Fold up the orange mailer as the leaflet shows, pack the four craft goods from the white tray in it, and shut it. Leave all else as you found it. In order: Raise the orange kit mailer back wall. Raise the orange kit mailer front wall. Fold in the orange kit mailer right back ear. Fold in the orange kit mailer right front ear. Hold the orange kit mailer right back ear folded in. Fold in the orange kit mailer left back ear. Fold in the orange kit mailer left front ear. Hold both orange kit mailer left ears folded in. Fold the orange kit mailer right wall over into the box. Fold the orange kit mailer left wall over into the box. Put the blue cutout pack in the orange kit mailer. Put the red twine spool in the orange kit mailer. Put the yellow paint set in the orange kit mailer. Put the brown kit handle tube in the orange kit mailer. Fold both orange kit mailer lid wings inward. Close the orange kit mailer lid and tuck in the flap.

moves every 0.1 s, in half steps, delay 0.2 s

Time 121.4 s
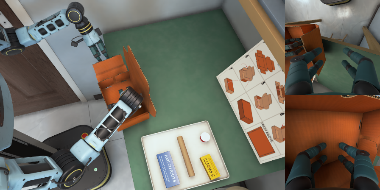C565 R473720347485591539467458584029t519478631i519523631m481523631r481478631e432670267 L445703396534589469472541587050t519533631i519467631m481467631r481533631e355671392

Rr500491502 L535486427483504493500e524512468
L535492427483504493500e523512466
L535502427486504494500i500500501e522512464
Rt500489502 L533512427
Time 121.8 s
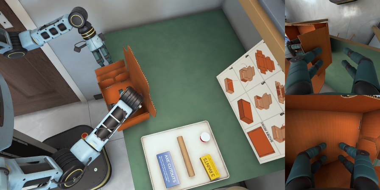C565 R473720347485591539467458584029t519478631i519523631m481523631r481477631e432669268 L450701385537584461475549583050t519533631i519467631m481467631r481533631e359672388

L532522430497500499500
L528532436505498502500
Rt500488502r500491502 L523538448517496507500i500498500
L514540462526494512500
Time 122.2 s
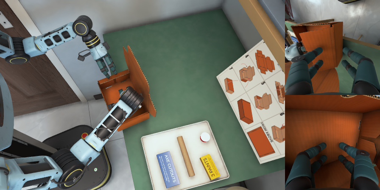C565 R473720347485591539467458584029t519478631i519523631m481523631r481477631e432669268 L456703373537582457477554581049t519533631i519468631m481467631r481533631e362674383

L506540477535492516500
L502540490539490516500
Rr500491502 L497538499542490517500
L496532504539490516500
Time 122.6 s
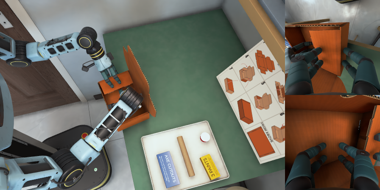C565 R473720347485591539467458584030t519477631i519523631m481523631r481477631e432669268 L458710367533590471471539587051t519534631i519466631m481467631r481534631e365674380

L496520506529494512500
Rt500488502
Li500501500
hold
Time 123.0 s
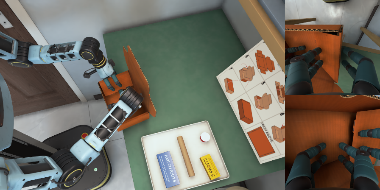C565 R473720347485591539467458584029t519477631i519523631m481523631r481477631e432669268 L457714368526596491464519592051t519533631i519465631m481467631r481533631e368674380

Li500502500
hold
hold
L496508500503500501500t500495500i500500501m500505500r500495500
L490512498505500502500i500500501
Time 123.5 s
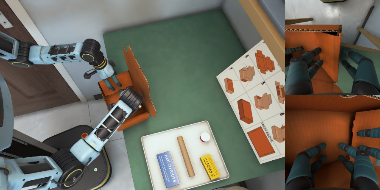C565 R473720347485591539467458584030t519477631i519523631m481523631r481477631e432669268 L457715368526596492464517592051t519533631i519466631m481467631r481533631e368674380

Rt500487502 L486514498505498502500t500495500i500500501m500505500r500495500
L482512500506498499500t500495500i500501500m500505500r500495500
L481512503505498497500t500495500i500500499m500501500r500495500
L483510502504500496500t500495500r500494500
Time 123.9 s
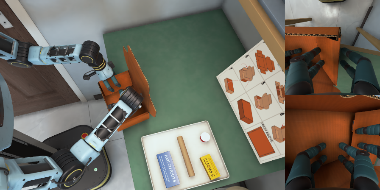C565 R473720347485591539467458584030t519477631i519523631m481523631r481477631e432669268 L455716368526597495463514592047t519527631i519464632m481471631r481527631e366674380

Rr500490502 L484510504505500497500t500495500r500494500
L487510505507500496500t500495500m500501500r500494500
L488508504508500498500t500495500m500501500r500494500
R498512496 L491508504508498498500t500495500r500494500
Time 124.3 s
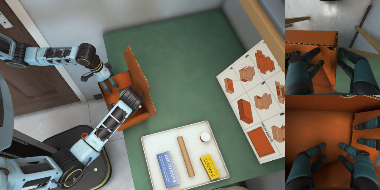C565 R473720347485591540467458584030t519477631i519523631m481523631r481477631e432669268 L453717369528596498463512592042t519521631i519463631m481469632r481521631e363675380

R501480497e496502502 L494506505t500495500m500501500r500494500
R504442498 L495506507t500495500r500494500
R504406500500500500500 L496506504t500495500r500494500
R503392501t500505499r500504499 L495506503t500499499i500502500m500503499r500498499
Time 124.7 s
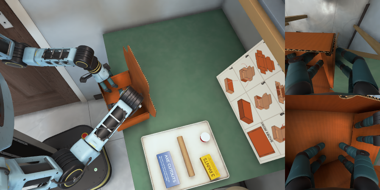C565 R474717347484591539467458584040t519467633i519523631m481523631r481470633e432670268 L452719370529596502463510592035t519514631i519463631m481469632r481514631e361675380

R500420500t500511499r500508499 Lt500491495i500519497m500520495r500484492
Rt500510499 L496508502t500481490i500536490m500536486r500471482
Rt500506499r500505499 Lt500476486i500542483m500542479r500464474
Lt500480488i500535485m500537481r500467476
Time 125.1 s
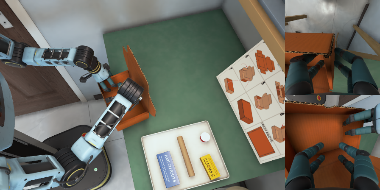C565 R474703347485591539467458584032t519474632i519523631m481523631r481474632e434668268 L451720370529596502463510592020t519508628i519472630m481476630r481508629e360675381

L499502498t500482489i500530487m500533483
Lt500489493i500520491m500527486r500475481
hold
Lm500528485
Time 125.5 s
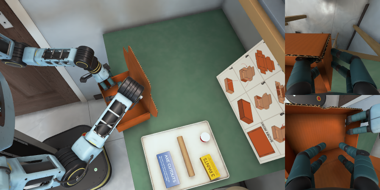C565 R474703347484591539467458584030t519477631i519523631m481523631r481477631e434668268 L451720370529596502463510592002t519501625i519483627m481483628r481502626e360675381

hold
hold
hold
hold
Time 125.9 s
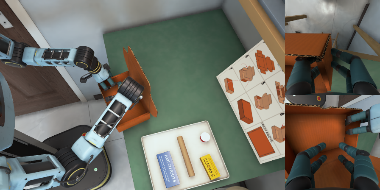C565 R474703347484591539467458584030t519477631i519523631m481523631r481477631e434668268 L451720370529596502463510592003t519502625i519482628m481483628r481502627e360675381

L497498499t500489494i500522489
Le499502494
hold
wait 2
R482490531500504500500t500501500i500499500m500499500r500501500 Lt500491496i500519491m500526487r500478485
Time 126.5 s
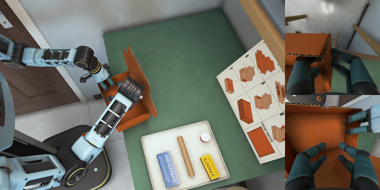C565 R474703347484591539467458584030t519477631i519523631m481523631r481477631e434668268 L451720370529596502463510592003t519502626i519483628m481483628r481502627e360675380

R469484563499506498500t500504499i500494499m500494499r500506499 Lt500497499i500511496m500518492r500485491
R458480586497508499500t500503500i500497500m500497500r500503500 Lt500500501i500505498m500513495r500490495
R460486590497508499500t500503499i500495499m500495499r500505499 Lt500502502i500501500m500509497r500493497
R469502581t500500501i500501500m500501500r500500501 Lt500503501i500499500m500506498r500496498
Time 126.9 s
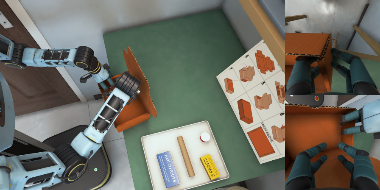C565 R472702353485591539469458585025t519479631i519521631m481520631r481479631e434668271 L451720370529596502463509592004t519503627i519482628m481483628r481503627e360675380

R480520564i500501500m500501500r500499500 Lt500503501i500497500m500504498r500497498
R492520538r500499500 Lt500503501i500496501m500503499r500498499
R497512517 Lt499500500m500501500
Rt500500499 Lt500498499i500501500m500504499r500495498
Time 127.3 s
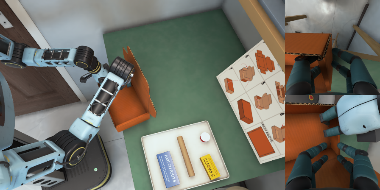C565 R467703367486591538471460587024t519480632i519520631m481519631r481480631e433664281 L451720370529596502463510592010t519506628i519480628m481482629r481504628e360675380

Lt500496499i500502500m500505499r500494498
Lm500505499r500495499
Lt500498500
hold
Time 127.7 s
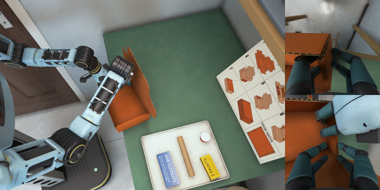C565 R467704368487591538471459587024t519480631i519520631m481520631r481480631e433663283 L451720370529596502463510592009t519504628i519479629m481481629r481503628e360675380

Li500499500m500505499
hold
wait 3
R499510498500502500500
R499522498
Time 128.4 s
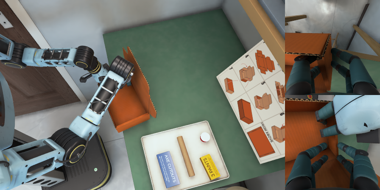C565 R467704368487591539471459587024t519480631i519520631m481520631r481480631e433663283 L451720370529596502463510592009t519503628i519479629m481481630r481503628e360675380

R499530498
R498528496
R499528494
R501526493
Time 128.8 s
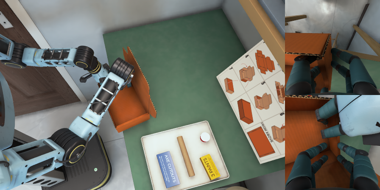C565 R467707368487591538472459587024t519480631i519520631m481520631r481480631e433664283 L451720370529596502463510592009t519503628i519478629m481481630r481503628e360675380

R501526493
hold
Ri500496500m500496500
Rm500494500 Lt500500501m500504499
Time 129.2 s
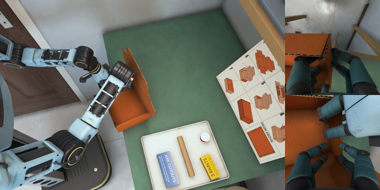C565 R467708367487590541472457586028t519480631i519524631m481524631r481480631e433664282 L451720370529596502463509592009t519504628i519478629m481481630r481503629e360675380

Ri500493500m500493500
Rm500492500
Ri500492500m500491500 Lt500499499
Ri500491500m500490500
